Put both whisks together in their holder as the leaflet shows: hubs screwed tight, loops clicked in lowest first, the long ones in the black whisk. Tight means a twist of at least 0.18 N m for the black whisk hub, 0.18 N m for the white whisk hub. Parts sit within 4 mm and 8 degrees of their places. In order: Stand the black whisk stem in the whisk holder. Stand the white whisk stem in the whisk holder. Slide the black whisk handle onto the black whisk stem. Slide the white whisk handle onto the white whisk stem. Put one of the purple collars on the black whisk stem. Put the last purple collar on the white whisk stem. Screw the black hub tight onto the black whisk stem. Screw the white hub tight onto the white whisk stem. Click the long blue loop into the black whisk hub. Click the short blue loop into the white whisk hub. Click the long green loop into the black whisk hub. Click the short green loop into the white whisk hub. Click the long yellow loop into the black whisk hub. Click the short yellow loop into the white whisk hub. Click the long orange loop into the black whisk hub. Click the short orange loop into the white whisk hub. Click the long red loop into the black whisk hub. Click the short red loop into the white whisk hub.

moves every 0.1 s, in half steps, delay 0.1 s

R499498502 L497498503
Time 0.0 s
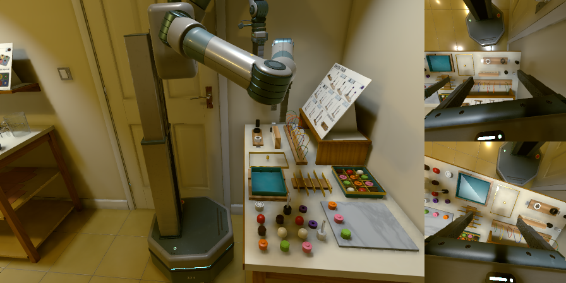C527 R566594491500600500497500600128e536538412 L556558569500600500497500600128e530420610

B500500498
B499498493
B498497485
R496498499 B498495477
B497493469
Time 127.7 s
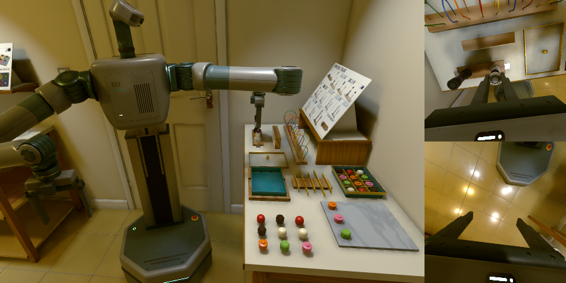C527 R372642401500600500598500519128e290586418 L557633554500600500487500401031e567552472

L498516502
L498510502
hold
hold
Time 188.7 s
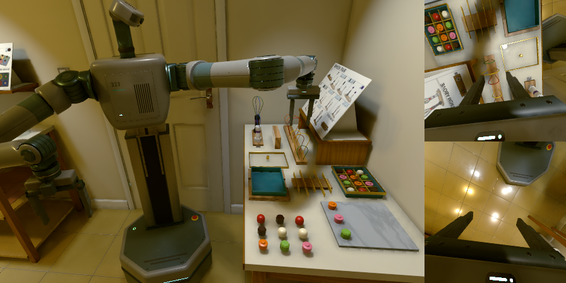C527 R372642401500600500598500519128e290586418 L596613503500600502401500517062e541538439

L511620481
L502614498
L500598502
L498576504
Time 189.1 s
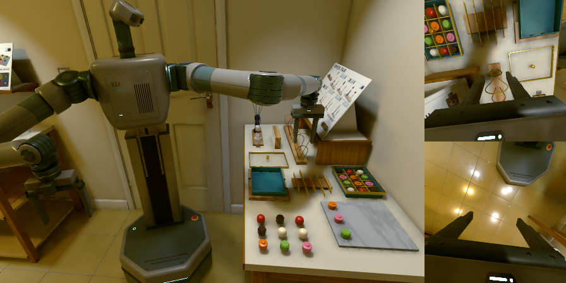C527 R372642401500600500598500519128e290586418 L599633497499600500401499512062e541550439

L498556502
L498532502
hold
L498502502
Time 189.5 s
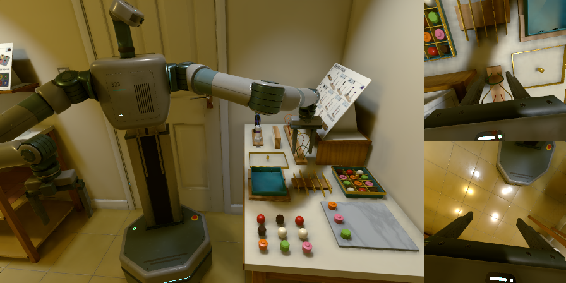C527 R372642401500600500598500519128e290586418 L599645497500600500401500512062e541557439

hold
hold
L500498504
L501498508500500500460
L503498508500500500460
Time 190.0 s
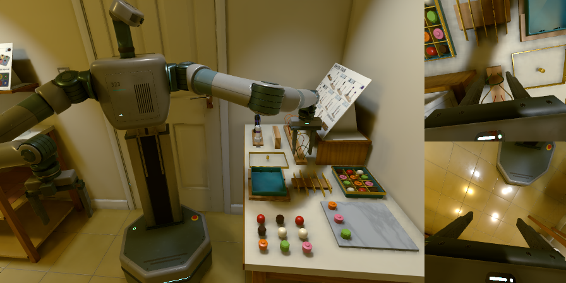C527 R372642401500600500598500519128e290586418 L599646497500600500401500512057e541557439

L502500506500500500490
L502498504500500500490
L502498502500500498490
hold
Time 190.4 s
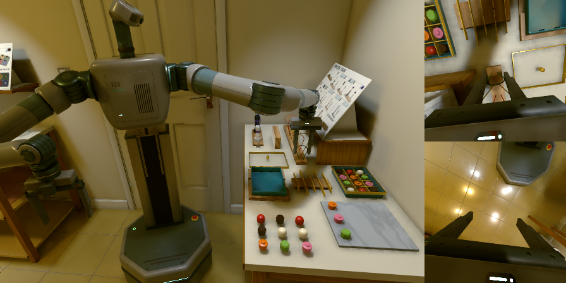C527 R372642401500600500598500519128e290586418 L599646498499600500401499513052e542557440

hold
L502476504
L502450504
L502410504
L500382502e489426491
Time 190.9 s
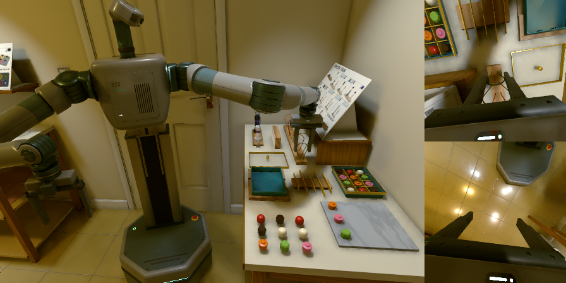C527 R372642401500600500598500519128e290586418 L600641498500600500401500512052e542556440

L496366502e490420495
L494364506e490418499
L484372523500506502500e494430504
L469386542502512502500e495434508
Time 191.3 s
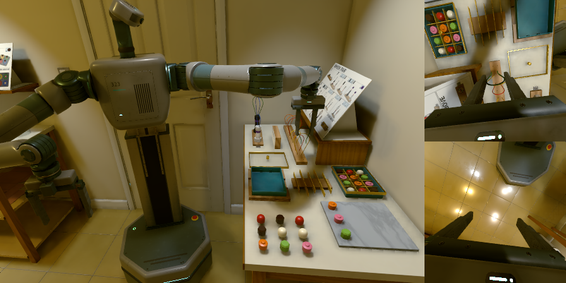C527 R372642401500600500598500519128e290586418 L599619498501600500401501513052e541542439

L449416571502520502500e503448512
L432446592502526500500
L421470605502532500500
L416480609502534502500
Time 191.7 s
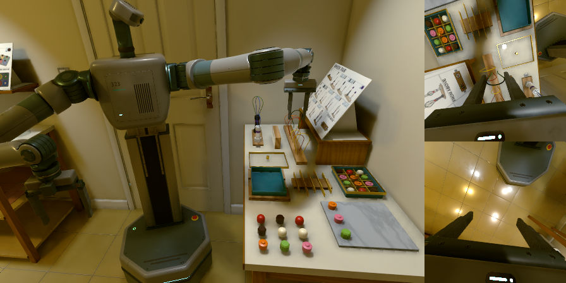C527 R372642401500600500598500519128e290586418 L591605510501600500403501525052e541532441

L416484611504534502500
L416486611504532502500
L416486611504532500500
L416488611504532500500
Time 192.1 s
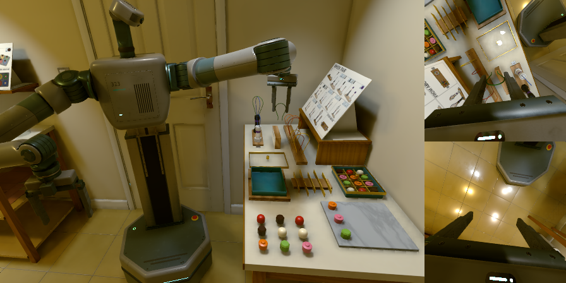C527 R372642401500600500598500519128e290586418 L577602529501600501410501544052e547527448

L416492611502534500500
L418496609502532502500
L430502593502528502500
L445504572504522502500
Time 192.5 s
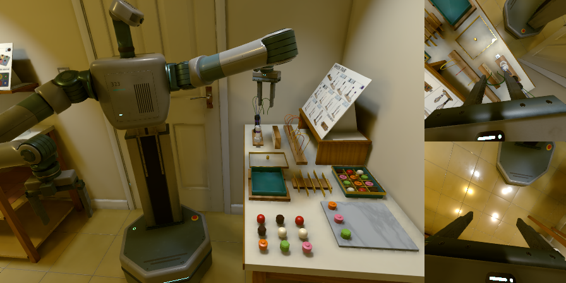C527 R372642401500600500598500519128e290586418 L563601548502600502421500561052e556521462

L467502544
L485500519502506500500
hold
L498498502
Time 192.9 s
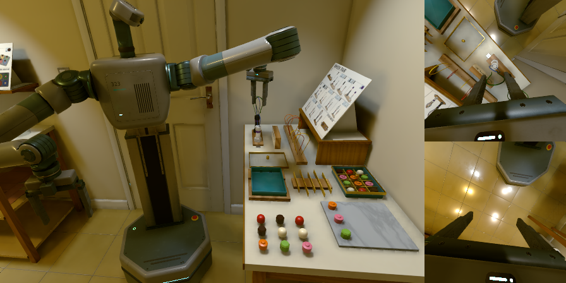C527 R372642401500600500598500519128e290586418 L557602555501600503426499567052e561520470

hold
L498502504
L498520502502500498500
L498542502504502498500
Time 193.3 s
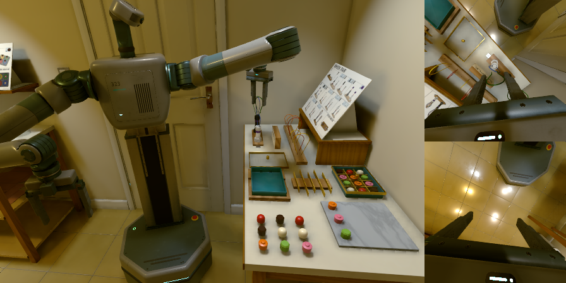C527 R372642401500600500598500519128e290586418 L557602555502600503426499567052e561520470

L498568500508502497500
L498582500508504497500
L498574502506502496500
L498554502
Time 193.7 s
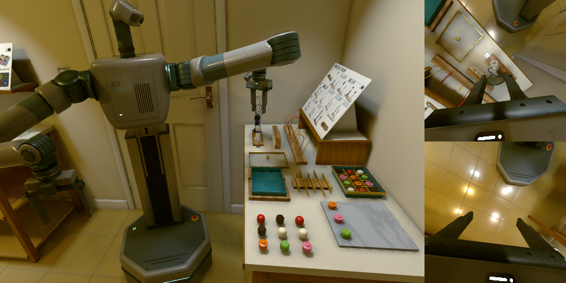C527 R372642401500600500598500519128e290586418 L557614554503600507427498568052e561524469

L498528502502500498500
L498512502
hold
L498498502
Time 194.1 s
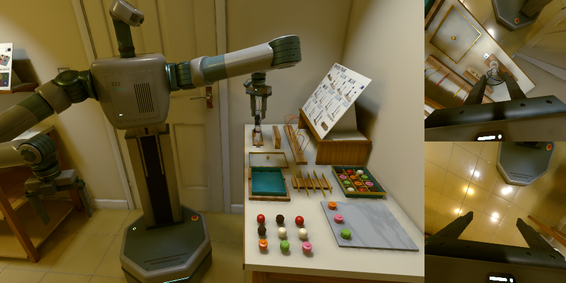C527 R372642401500600500598500519128e290586418 L557619555504600508427497568052e562527469

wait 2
L498502502500496500500
L498508502500492500500
L496514502
L498516500
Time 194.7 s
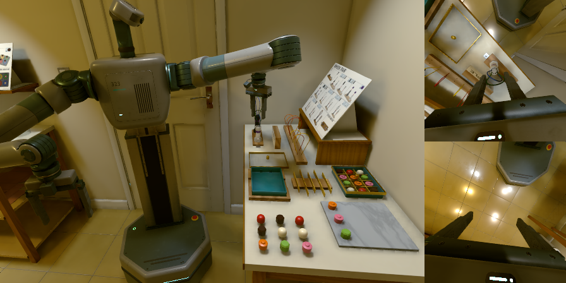C527 R372642401500600500598500519128e290586418 L557620555504600508425497567052e562527469

L498512500
hold
hold
hold
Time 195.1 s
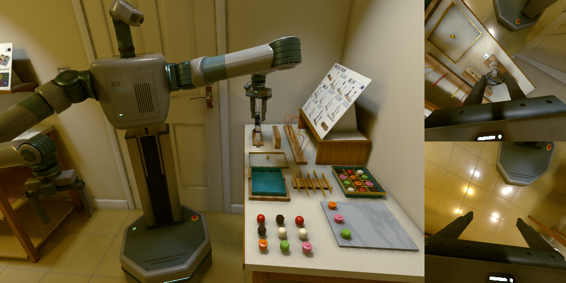C527 R372642401500600500598500519128e290586418 L557622554504600509424497565052e563528470

L498506502
L498516502
L498524502
L498524502
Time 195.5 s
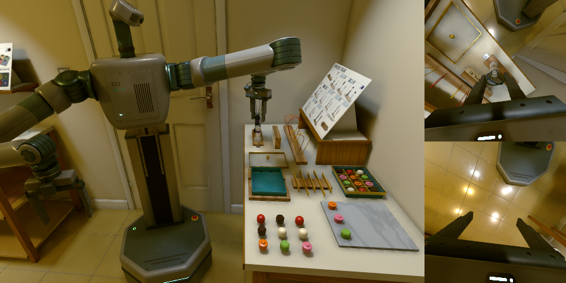C527 R372642401500600500598500519128e290586418 L557624554504600509424497565052e563528470

hold
hold
L500506500
L500496500
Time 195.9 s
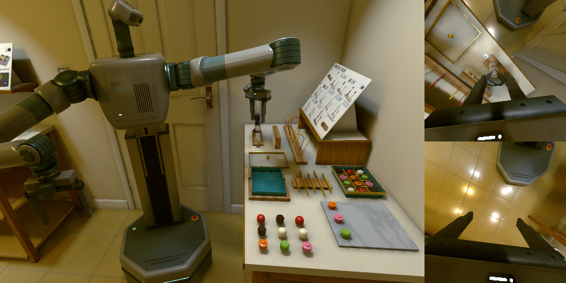C527 R372642401500600500598500519128e290586418 L557625555504599509424497565052e563529470

L500488500
L500482500
L500482500
hold
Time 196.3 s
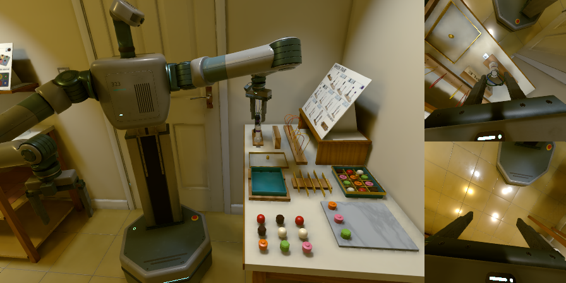C527 R372642401500600500598500519128e290586418 L557623555503600509424497565052e563528470

hold
hold
L500506500
L498514500
L498514500
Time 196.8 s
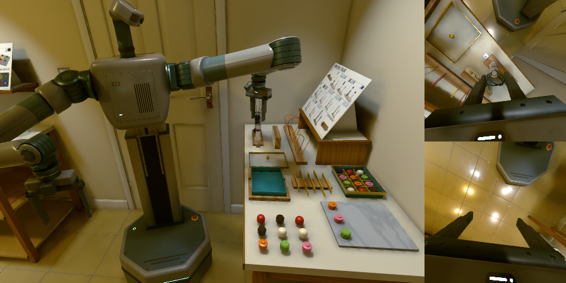C527 R372642401500600500598500519128e290586418 L557622555503600509424496565052e562528469

L498506500498500500510
L500500502
hold
hold
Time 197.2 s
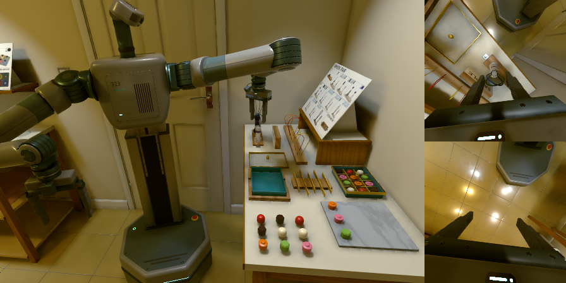C527 R372642401500600500598500519128e290586418 L557624554503600509425496566062e563529470

L498496502
L498478500e493498489
L496454498e485490481
L496422496e478478474
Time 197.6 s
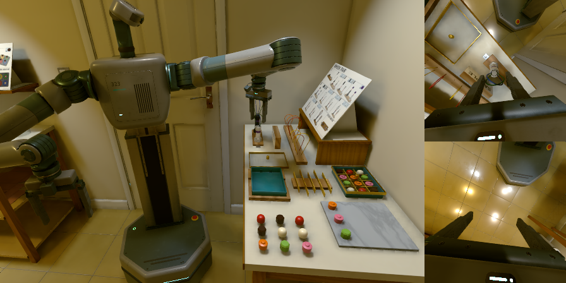C527 R372642401500600500598500519128e290586418 L557624554503600508424497565062e563528470

L501404488498498498500e470464466
L524414468496488498500e461468451
L550444443494478498521e456484443
L573480423492470499500
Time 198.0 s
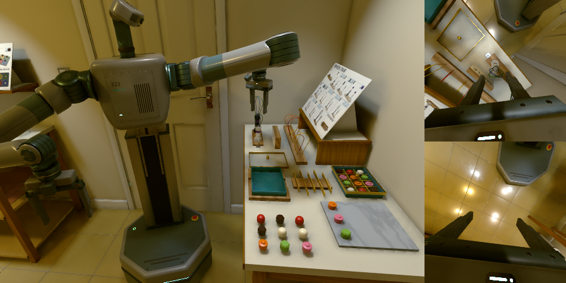C527 R372642401500600500598500519128e290586418 L558609552504600508423498564062e559523465

L582504413492468497500
L584520413492468497500
L582526413490468495500
L580530415490468495500
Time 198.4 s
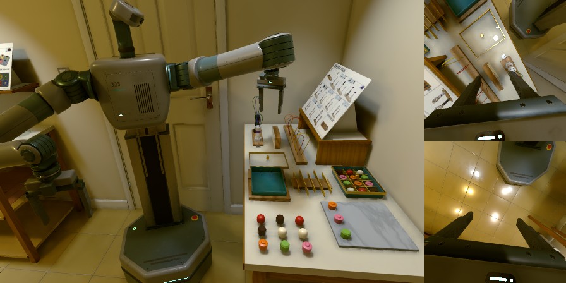C527 R372642400500600500598500519128e290586418 L571608538504600505413501549083e551525454

L580534415490468493500
L582536415492468493500
L582538417492468493500
L582538417492468493500
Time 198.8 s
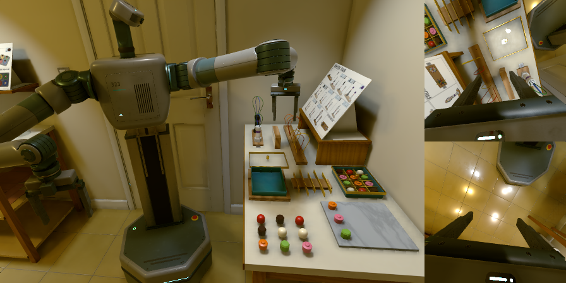C527 R372642401500600500598500519128e290586418 L586614523505600501405505531083e547528448

L575540423493470491500
L554546445494480494500
L530554472
L513560493
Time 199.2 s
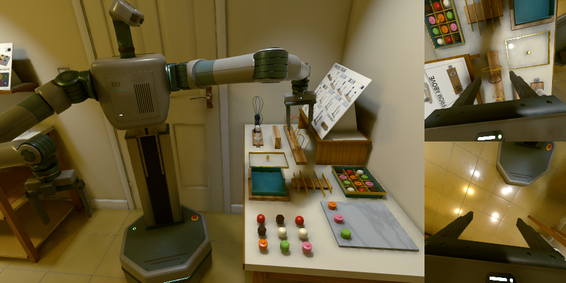C527 R372642401500600500598500519128e290586418 L599622509509600499401509513083e545534444

L506562500
L504554502
L502542502
L500524502
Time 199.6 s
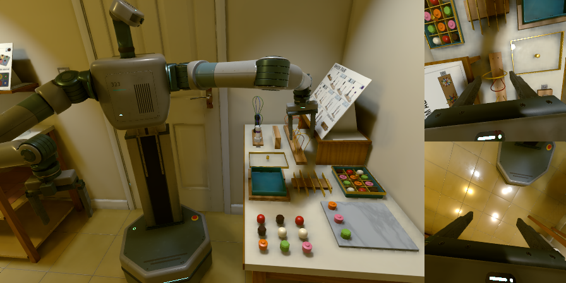C527 R372642401500600500598500519128e290586418 L601632508509600498401509512083e547540445

hold
hold
hold
L498498496
L499500490500498500460
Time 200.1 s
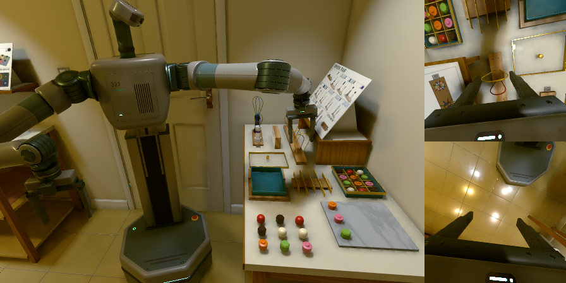C527 R372642401500600500598500519128e290586418 L601636508509600498401510512083e547542445

L499500490500498500460
L498500494500500500460
L498500498500500500490
L498498500500500500490
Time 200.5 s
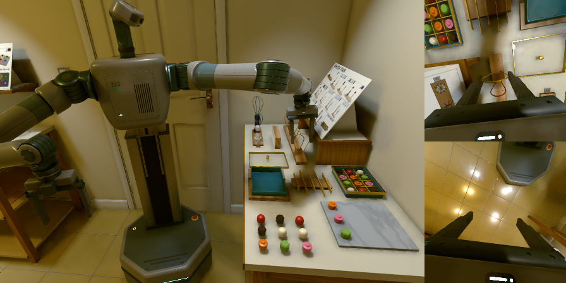C527 R372642401500600500598500519128e290586418 L601636507509600499401509512073e546542444

L498498500500500500490
hold
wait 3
L498476500
L498448498
